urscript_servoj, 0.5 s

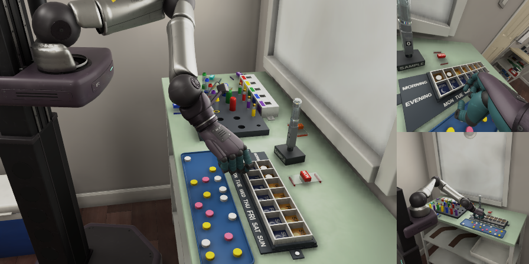R joints -35 86 -66 115 141 48 -62, 526 -160 39, 15 10 -98, 76 -65 5, 12, tips 18 28 106, 18 67 108, 7 44 74, -10 40 66, -21 39 59. Torso joints 796. Base. Camera 494 -868 571, -7 86 -51, 100 8 -1
servoj([-0.6038, 1.5092, -1.1500, 2.0039, 2.4681, 0.8441, -1.0897])
rq_move(222)
set_thumb([0.018, 0.028, 0.106])
set_index([0.018, 0.067, 0.108])
set_middle([0.007, 0.044, 0.074])
set_ring([-0.010, 0.040, 0.066])
set_little([-0.021, 0.039, 0.059])
set_torso([0.796])
set_base([0.000, 0.000, 0.0000])

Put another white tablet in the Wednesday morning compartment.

servoj([-0.5338, 1.6050, -1.0260, 2.1033, 2.7706, 1.0531, -1.1741])
set_ring([-0.010, 0.040, 0.067])
set_torso([0.795])
